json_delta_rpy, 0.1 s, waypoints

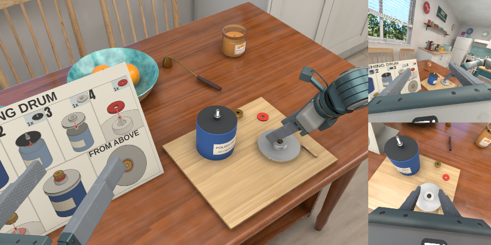R 473 -469 78, 53 -7 -85, -13 -99 0, 60. L 584 53 386, 30 -95 -9, -87 -31 37, 128. Camera 284 215 786, 41 -57 -71, -82 -58 -1

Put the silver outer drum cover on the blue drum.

{"right": {"position": {"x": -2.7, "y": -1.1, "z": -10.0}, "rotation": {"roll": -0.1, "pitch": 0.1, "yaw": -0.1}}, "left": {"position": {"x": 0.0, "y": 0.0, "z": -0.2}, "rotation": {"roll": -0.1, "pitch": 0.0, "yaw": 0.0}}}
